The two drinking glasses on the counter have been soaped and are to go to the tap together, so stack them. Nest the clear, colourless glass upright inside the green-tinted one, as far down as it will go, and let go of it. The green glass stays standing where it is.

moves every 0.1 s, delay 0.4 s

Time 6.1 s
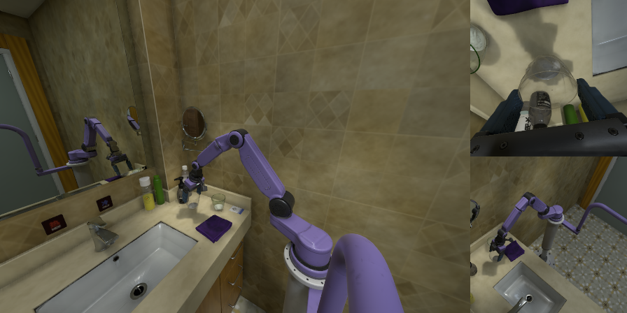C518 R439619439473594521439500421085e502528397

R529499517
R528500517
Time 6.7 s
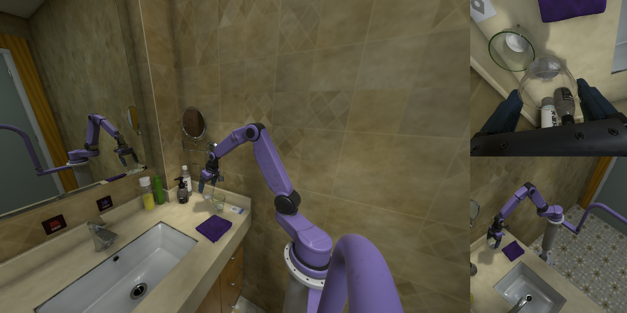C518 R458613450473594521439500421085e517523401

R511499506
R507499504
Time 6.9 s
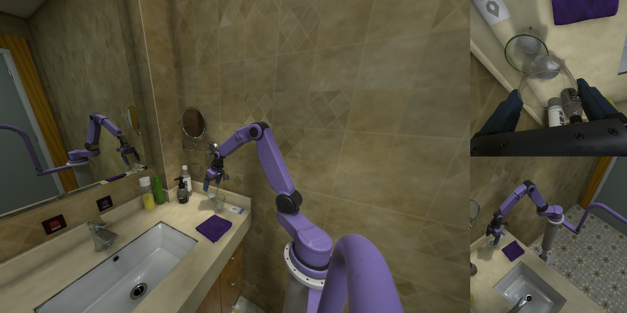C518 R464613453473594521439500421085e521523403

hold
hold
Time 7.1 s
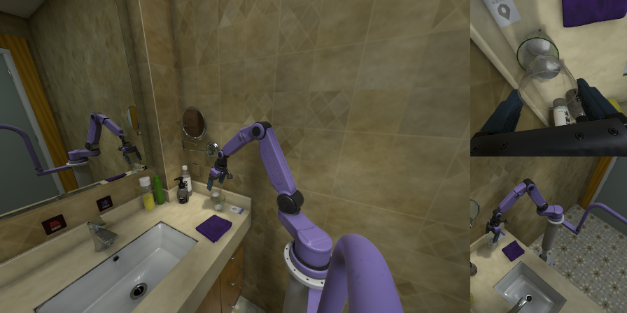C518 R468613456473594521439500421085e524523404

R500500500
hold
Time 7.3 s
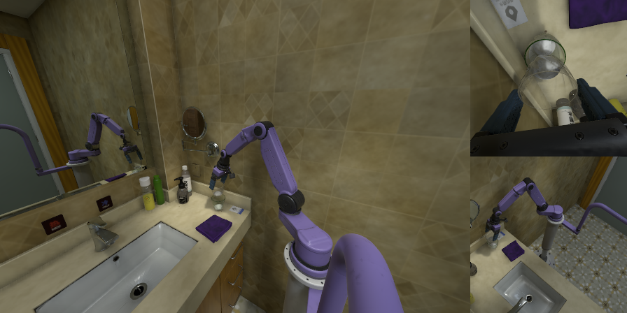C518 R471613457473594521439500421085e525522404

R500501500
R500505499
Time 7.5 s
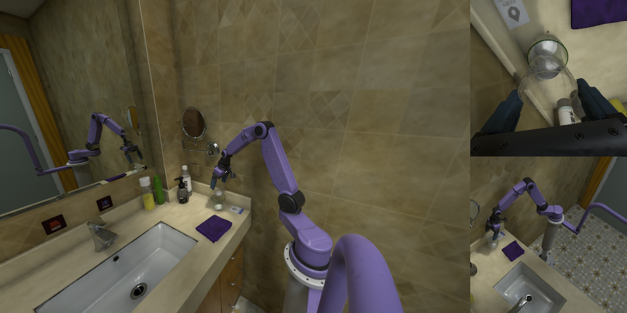C518 R472613458473594521439500421085e526522404

R500510498
R499516498
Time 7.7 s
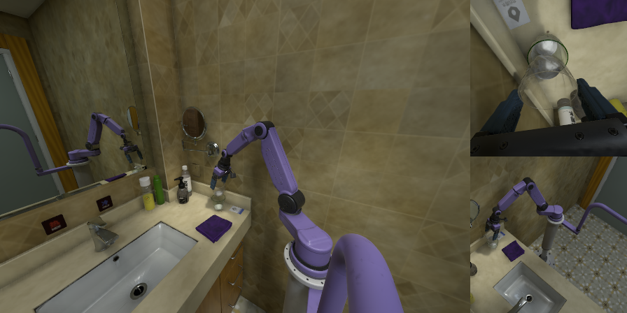C518 R472613458473594521439500421085e526522404

R499519498
R500520497
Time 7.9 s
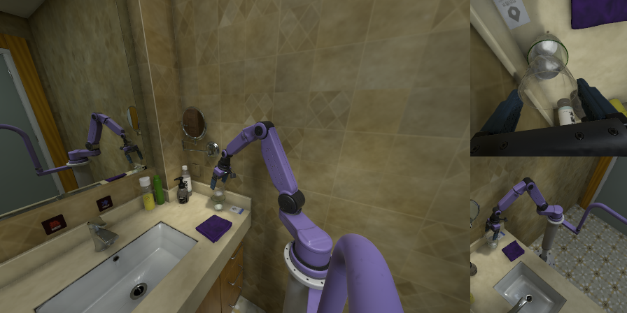C518 R472614458473594521439500421085e526522404

R500519498
R500517499
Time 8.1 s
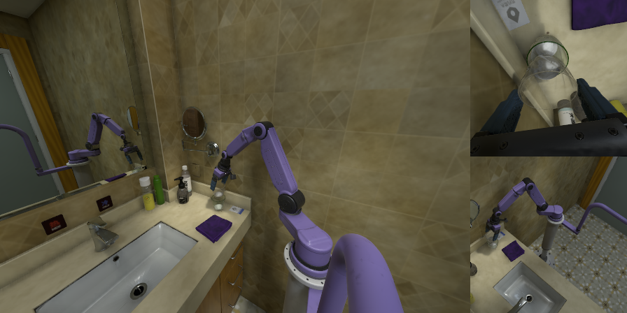C518 R472616457473594521439500421085e525523405

R500515500
R500511500
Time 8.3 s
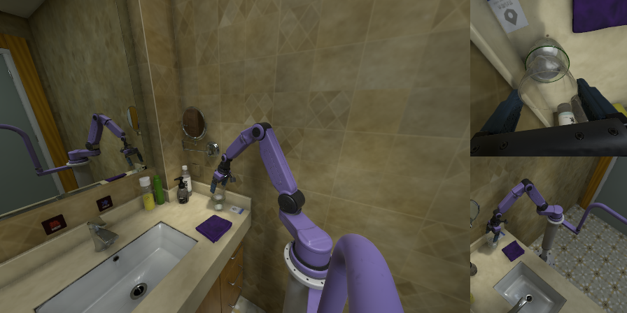C518 R472620457473594521439500421085e523524406

R501509500
R501507500
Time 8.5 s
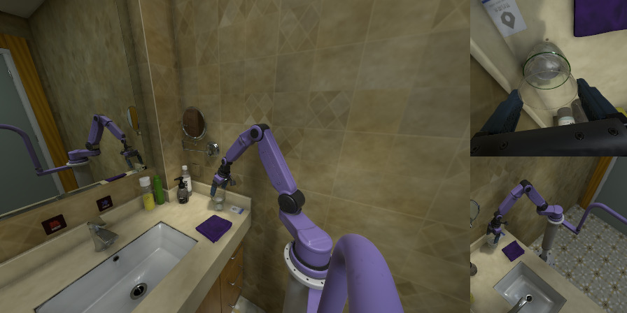C518 R472624456473594521439500421085e522526408

R500505500
R500504500
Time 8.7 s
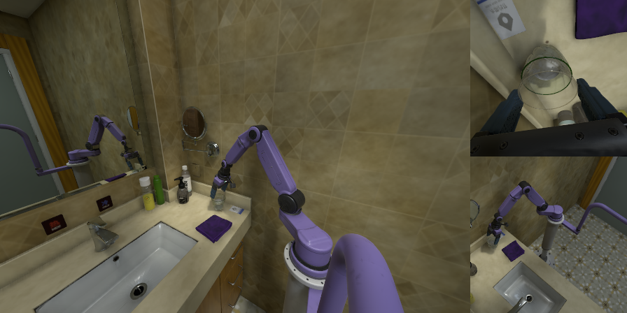C518 R471628456473594521439500421085e520527409

R500504499
hold
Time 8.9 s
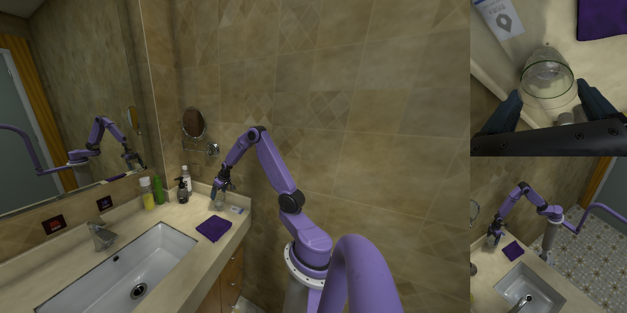C518 R472630456473594521439500421085e520528410

hold
R501505500499500500510
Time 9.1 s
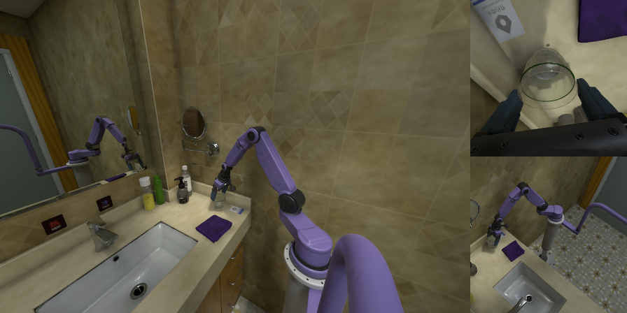C518 R472631456473594521439500421085e519529411

hold
hold
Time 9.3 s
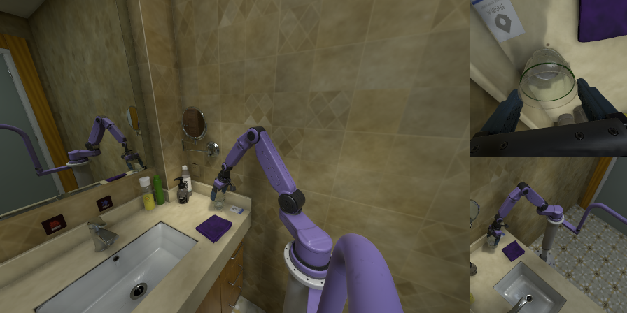C518 R471631456473594521439500421085e519529411

hold
R499495499
